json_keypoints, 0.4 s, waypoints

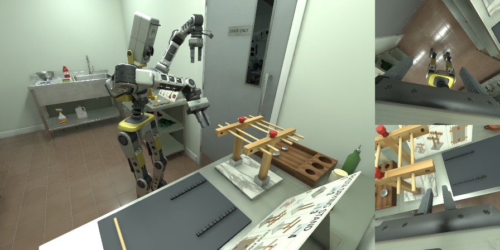R 573 -231 257, 59 -36 -72, -56 -83 -4, 23. L 381 136 500, 0 0 -100, 0 -100 0, 110. Base. Camera 783 -926 602, -36 83 -44, 92 40 0
{"right": {"points": [502.4, -187.3, 343.3, 585.2, -213.1, 257.7, 561.5, -248.4, 256.0]}, "left": {"points": [380.6, 136.3, 620.3, 380.7, 71.1, 500.4, 380.5, 201.1, 500.2]}, "base": [0.0, 0.0, 0.000]}

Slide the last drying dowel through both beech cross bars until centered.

{"right": {"points": [428.8, -325.2, 265.9, 520.6, -346.4, 188.6, 498.6, -382.6, 184.1]}, "left": {"points": [380.2, 135.9, 620.6, 380.4, 70.8, 500.7, 380.3, 200.8, 500.5]}}
